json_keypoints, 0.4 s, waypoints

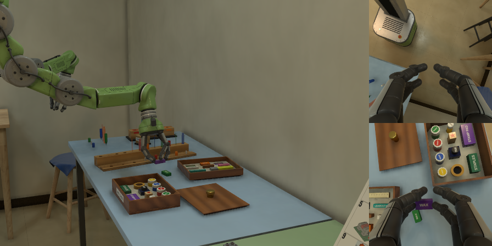R 603 -204 95, 3 -40 -91, -99 11 -8, 10, tips 18 -13 146, 18 13 147, -18 10 147, -18 -40 147. L 340 561 173, -31 -4 -95, -32 94 6, 11, tips 18 13 147, 18 -14 147, -18 -26 147, -18 28 147. Base. Camera 86 -1679 572, 38 90 -21, 92 -39 1
{"right": {"points": [598.9, -155.2, 204.6, 617.7, -205.4, 96.2, 587.8, -202.0, 93.6], "thumb": [18.4, -13.1, 146.5], "index": [18.4, 13.1, 146.8], "middle": [-18.4, 10.1, 147.0], "ring": [-18.4, -40.5, 146.9]}, "left": {"points": [376.7, 566.3, 287.5, 334.9, 576.1, 174.3, 345.0, 546.5, 172.4], "thumb": [18.4, 13.2, 146.7], "index": [18.4, -14.2, 146.9], "middle": [-18.4, -26.0, 146.6], "ring": [-18.4, 27.8, 147.1]}, "base": [0.0, 0.0, 0.000]}

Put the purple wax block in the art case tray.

{"right": {"points": [603.6, -154.4, 201.7, 621.7, -204.6, 93.2, 592.1, -201.2, 90.8], "thumb": [18.4, -13.4, 146.5], "middle": [-18.4, -4.4, 140.7], "ring": [-18.4, -26.1, 145.1]}, "left": {"points": [382.0, 567.0, 285.1, 339.7, 576.8, 172.1, 349.8, 547.2, 170.2], "thumb": [18.4, 12.5, 147.1], "index": [18.4, -14.0, 146.8], "middle": [-18.4, -26.1, 146.6], "ring": [-18.4, 27.3, 147.7]}, "base": [63.1, 12.8, 0.000]}
